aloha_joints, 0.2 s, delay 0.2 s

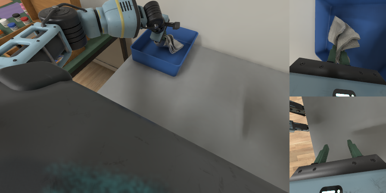R joints 117 89 -90 123 111 -77 -59, 369 -351 162, 0 42 -91, 100 1 1, 60. L joints 109 32 -90 71 -122 52 137, 752 226 125, 66 -6 -75, -75 2 -66, 12. Torso joints 415. Base. Head 29 60. Camera 168 32 504, 44 24 -87, 48 -88 0
[1.904, 0.565, -1.575, 1.234, -2.134, 0.900, 2.393, 0.11, 2.039, 1.557, -1.574, 2.150, 1.940, -1.342, -1.025, 0.55, 0.415, 0.000, 0.000, 0.000, 0.498, 1.051]

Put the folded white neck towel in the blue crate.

[1.915, 0.569, -1.605, 1.272, -2.072, 0.951, 2.400, 0.06, 2.040, 1.557, -1.574, 2.150, 1.940, -1.342, -1.025, 0.55, 0.414, 0.000, 0.000, 0.000, 0.495, 1.050]
